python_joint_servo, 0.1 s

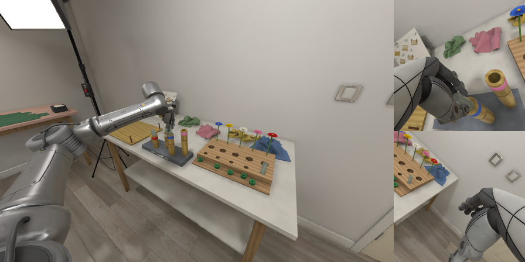R joints 13 106 31 111 -76 91 -148, 413 -381 371, 0 0 -100, 100 0 0, 104, tips 9 -10 133, 25 112 135, 7 113 135, -11 113 131. L joints 62 73 -43 104 63 -84 55, 701 408 208, 0 0 -100, -97 -22 0, 14, tips 16 -33 134, 26 -63 135, 6 -64 135, -11 -46 60. Torso joints 611. Base. Head 21 27. Camera 140 33 520, 83 32 -45, 36 -93 0
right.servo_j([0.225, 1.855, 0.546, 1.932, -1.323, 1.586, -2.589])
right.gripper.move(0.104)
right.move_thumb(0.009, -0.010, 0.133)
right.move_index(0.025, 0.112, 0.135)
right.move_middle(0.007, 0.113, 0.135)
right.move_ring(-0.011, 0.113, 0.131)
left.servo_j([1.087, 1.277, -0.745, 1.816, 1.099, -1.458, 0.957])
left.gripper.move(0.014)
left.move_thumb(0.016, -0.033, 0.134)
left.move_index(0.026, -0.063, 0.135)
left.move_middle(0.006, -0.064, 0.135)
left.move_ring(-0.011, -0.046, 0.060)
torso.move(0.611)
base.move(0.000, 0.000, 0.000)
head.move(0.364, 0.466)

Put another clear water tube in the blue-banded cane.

left.servo_j([1.059, 1.273, -0.749, 1.826, 1.078, -1.438, 0.968])
left.gripper.move(0.000)
left.move_thumb(0.013, -0.045, 0.131)
left.move_index(0.025, -0.058, 0.133)
left.move_middle(0.007, -0.057, 0.132)
left.move_ring(-0.011, -0.045, 0.061)
